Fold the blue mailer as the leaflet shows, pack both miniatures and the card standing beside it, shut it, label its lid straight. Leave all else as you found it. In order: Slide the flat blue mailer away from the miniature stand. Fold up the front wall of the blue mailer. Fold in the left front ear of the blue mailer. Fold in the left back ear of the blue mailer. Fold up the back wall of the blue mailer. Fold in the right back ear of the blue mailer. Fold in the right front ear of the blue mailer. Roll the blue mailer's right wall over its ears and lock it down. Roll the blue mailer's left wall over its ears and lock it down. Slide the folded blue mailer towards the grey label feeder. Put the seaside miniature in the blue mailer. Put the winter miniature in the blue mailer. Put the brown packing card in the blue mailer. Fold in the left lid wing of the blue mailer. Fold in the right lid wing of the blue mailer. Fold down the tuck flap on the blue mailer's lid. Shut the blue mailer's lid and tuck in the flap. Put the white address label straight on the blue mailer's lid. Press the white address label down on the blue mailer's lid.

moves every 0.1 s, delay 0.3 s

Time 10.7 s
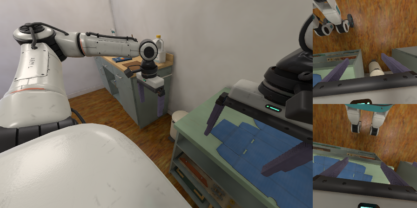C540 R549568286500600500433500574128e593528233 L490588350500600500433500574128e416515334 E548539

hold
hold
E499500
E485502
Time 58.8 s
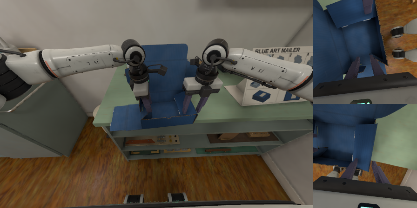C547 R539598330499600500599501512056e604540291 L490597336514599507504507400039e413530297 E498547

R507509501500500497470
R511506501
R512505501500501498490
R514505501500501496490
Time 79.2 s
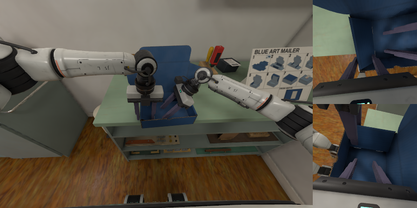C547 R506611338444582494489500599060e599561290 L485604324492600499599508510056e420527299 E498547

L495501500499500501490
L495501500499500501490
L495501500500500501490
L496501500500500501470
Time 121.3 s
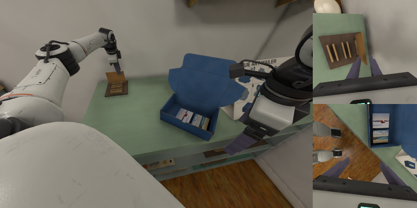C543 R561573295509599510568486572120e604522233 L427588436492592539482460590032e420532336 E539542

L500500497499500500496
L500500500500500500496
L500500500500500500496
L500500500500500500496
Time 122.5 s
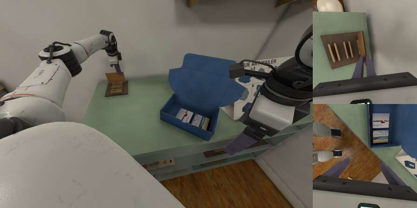C543 R561573295509599510568486572120e604522233 L428590434493593536481463591010e421533336 E539542

hold
hold
L500500501500500500506
L500498499499500500500
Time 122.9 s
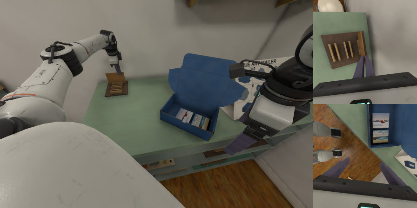C543 R561573295509599510568486572120e603522233 L428591434493593536481464591006e421533336 E539542

L501497495498500500500
L502496492497500500500
L502496491497500500500
L501492493498500499500
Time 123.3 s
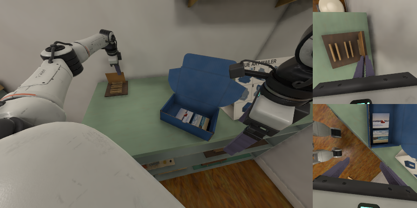C543 R561573295509599510568486572120e604522233 L428590434493594534481465592005e422532336 E539542

L500487495499500499500
L501483496499500500506
L501480497
L501476497500500500506
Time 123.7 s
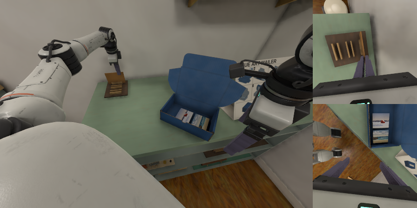C543 R561573295509599510568486572120e604522233 L429588430494595530481469593005e421531336 E539542

L500475498
L500484499
L500495500
hold
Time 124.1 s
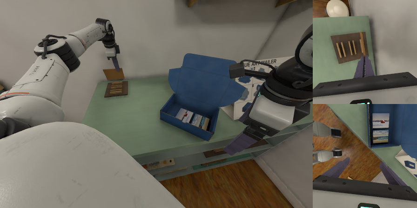C543 R561573295509599510568486572120e604522233 L429579429494595529481470594003e421528336 E539542

hold
hold
hold
L515497487500508499504
L530494474500516499500
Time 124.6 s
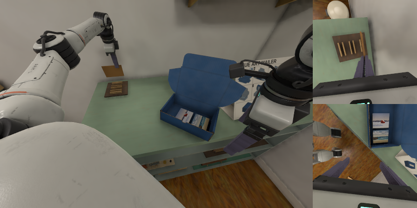C543 R561573295509599510568486572120e604522233 L429575428494595529481470594003e423526336 E539542

L536492467500519499500
L543491462498522497500e478501489
L548490458498526497500e482500490
L549490455499527497500e486501492
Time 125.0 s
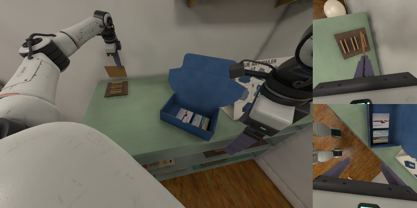C543 R561573295509599510568486572120e604522233 L438573421499595531496469595003e415527333 E539542

L549490455499527497500
L550490456498527498500
L550490456498527498500
L550491455499527497500
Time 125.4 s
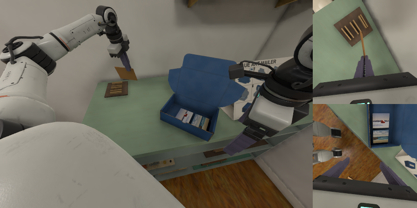C543 R561574295509599510568486572120e604522233 L458569403513595528531469590003e406528328 E539542

L550491455499527497500
L551491455499528497500
L550492455499528497500e515491507
L549494456500528497500
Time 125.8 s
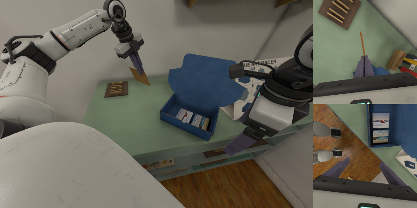C543 R561574295509599510568486572120e604522233 L480565383526595519563469571003e406528328 E539542

L548494457501528497500
L546497459501528497500
L544499462501528496500
L542502465501528496500
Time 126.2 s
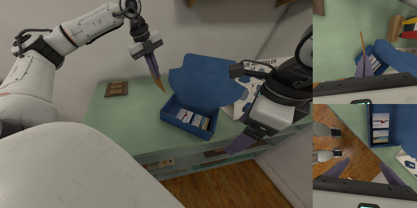C543 R561573295510599510568486572120e604522233 L502561363534594506586466538003e413525331 E539542

L539506468501527497500e527497508
L535512473501527497500
L530518478502527496500
L524525483503527496500
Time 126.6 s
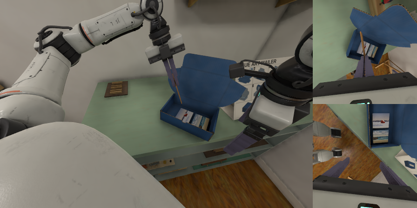C543 R561573295510599510568486572120e604522233 L522562347538592492592462497003e425523336 E539542

L517527487503524496500
L508516494501513498500
L502504499
hold
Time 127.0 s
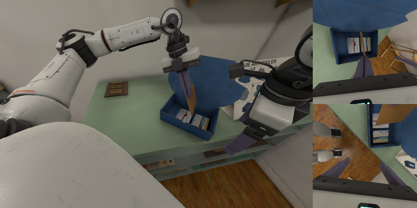C543 R561573295510599510568486572120e604522233 L534571337536591480581458459003e436525339 E539542

hold
L500514500500500500490
L500529500
L500532500
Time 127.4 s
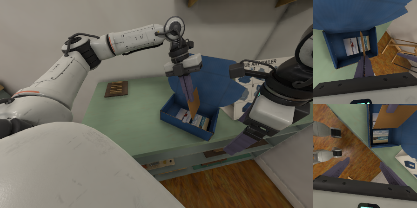C543 R561573295509599510568486572120e604522233 L535573337536591478578458454003e438528340 E539542

L500528500
L500521499
L500514500501500500523
L504505498
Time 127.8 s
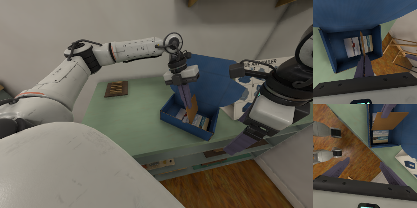C543 R561573295509599510568486572120e604522233 L535585336536591478578458454003e437532340 E539542

L507500496500500500540
L507497496499500499538
L504498498499500498527
L493506504499500498500
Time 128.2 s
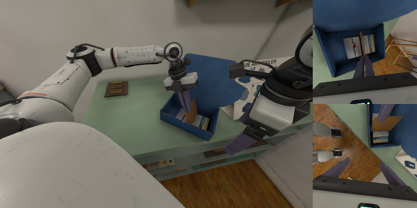C543 R561573295509599510568486572120e604522233 L537590336536591478578458453017e438534340 E539542

L483515510498500497503
L481522511498500497500
L483525509498500498500e480507496
L488526507499500498500e488507497
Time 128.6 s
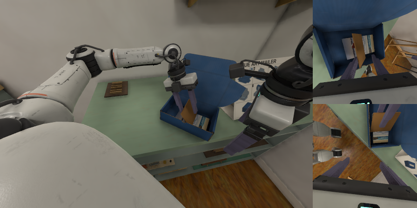C543 R561574295509599510568486572120e603522233 L536591337538589477576455454058e437535340 E539542

L492525506
L495523503
L497517502
L496506503
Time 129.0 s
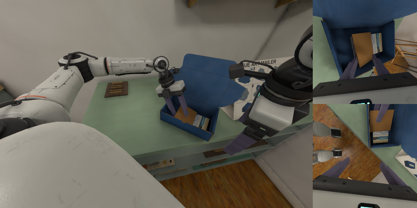C543 R561574295509599510568486572120e604522233 L529602340542587475575451455058e429539339 E539542

L492493504
L489469507
L487451509502503501500
L488453510506511502500
